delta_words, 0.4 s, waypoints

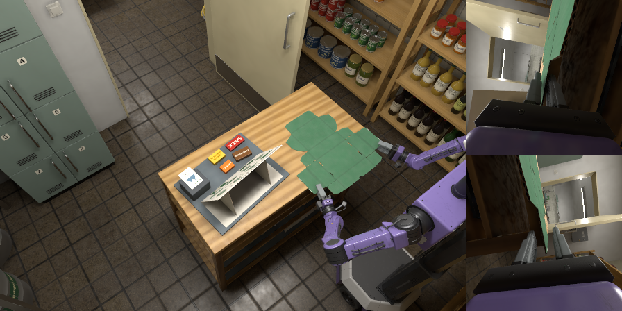R 804 1720 1138, -84 0 55, 0 -100 0, 34. L 422 1720 871, -26 0 97, 0 100 0, 16. Base. Camera 2583, -2 85 53, 100 2 0

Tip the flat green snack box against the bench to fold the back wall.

R left 10 away 6 tipaway 0 L right 0 ccw 2 B500500500
